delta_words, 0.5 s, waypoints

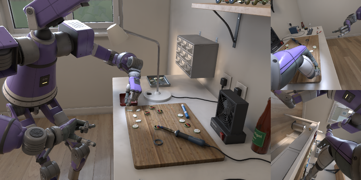R -173 495 705, 92 34 19, -18 -6 98, 72, tips 15 -12 123, 15 105 124, 6 44 74, -10 40 66. L -46 500 991, -37 91 -18, -41 2 91, 6, tips 15 -31 123, 16 -59 124, 7 -45 63, -10 -43 56. Camera 1316, 0 40 92, 100 1 0

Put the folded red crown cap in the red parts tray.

R left 1 close 1t500501501i500500500m500500500r500500500 L right 2 down 5 away 95 ccw 5 close 6t500493498i501506498m500500500r500500500
